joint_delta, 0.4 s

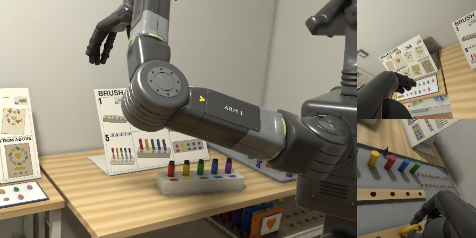R joints 108 111 -103 87 117 -67 -60, 295 -613 78, 0 0 -100, 87 48 0, 0, tips 14 36 124, 17 57 125, 7 44 69, -9 40 61, -21 40 55. L joints 116 49 -61 90 -101 106 -143, 498 280 419, 0 0 -100, -100 0 0, 96, tips 15 12 123, 21 -106 124, 4 -106 125, -13 -107 122, -28 -104 102. Torso joints 236. Base. Camera -176 999 543, 55 -80 -25, -81 -58 8

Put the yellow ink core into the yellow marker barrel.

R510505550617446492638500t502515495i502486494m500500497r500500497l500501497 L498501500501500499500500 T501 B500500500
